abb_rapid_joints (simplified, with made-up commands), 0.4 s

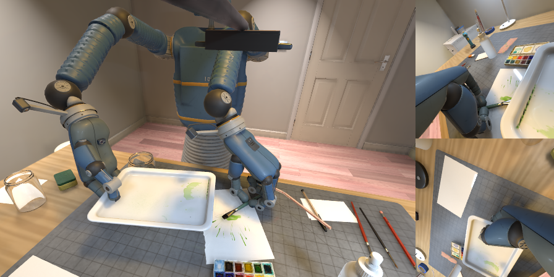R joints 108 7 3 50 52 -49 69, 977 -147 131, 39 91 -12, 9 -17 -98, 0, tips 45 118 155, 37 137 201, 6 133 198, -22 138 194. L joints 109 -21 -4 54 -36 -49 99, 892 164 6, 1 2 -100, -55 -83 -2, 0, tips 30 -60 176, 33 -89 178, 11 -69 115, -18 -65 102. Torso joints 170. Camera 1335 54 445, -89 -4 -45, -6 100 2
T_ROB_R: MoveAbsJ [108.0,7.3,3.2,50.1,52.0,-49.2,69.0], v10, fine, tool0;
T_ROB_R: g_MoveTo 0.0;
T_ROB_R: Set_thumb [45.3,117.7,155.3];
T_ROB_R: Set_index [37.1,136.7,200.8];
T_ROB_R: Set_middle [6.1,133.0,198.1];
T_ROB_R: Set_ring [-22.0,137.6,194.4];
T_ROB_L: MoveAbsJ [108.9,-20.8,-4.1,53.7,-35.9,-49.3,98.8], v10, fine, tool0;
T_ROB_L: g_MoveTo 0.0;
T_ROB_L: Set_thumb [30.0,-59.7,175.9];
T_ROB_L: Set_index [33.2,-89.3,178.2];
T_ROB_L: Set_middle [10.9,-69.1,115.4];
T_ROB_L: Set_ring [-18.1,-64.6,102.3];
Set_torso [169.8];

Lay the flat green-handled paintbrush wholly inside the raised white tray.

T_ROB_R: MoveAbsJ [107.9,7.5,3.4,50.1,52.2,-49.3,68.9], v10, fine, tool0;
T_ROB_R: Set_thumb [42.5,127.3,145.6];
T_ROB_R: Set_index [37.2,120.8,200.8];
T_ROB_R: Set_middle [6.6,127.8,197.1];
T_ROB_R: Set_ring [-22.0,137.5,194.5];
T_ROB_L: MoveAbsJ [109.7,-19.7,-1.6,54.1,-38.4,-50.3,99.3], v30, fine, tool0;
T_ROB_L: g_MoveTo 0.1;
T_ROB_L: Set_thumb [30.4,-63.4,174.6];
T_ROB_L: Set_index [33.8,-85.9,177.0];
T_ROB_L: Set_middle [10.9,-68.9,107.7];
T_ROB_L: Set_ring [-18.1,-65.6,95.5];
Set_torso [170.7];
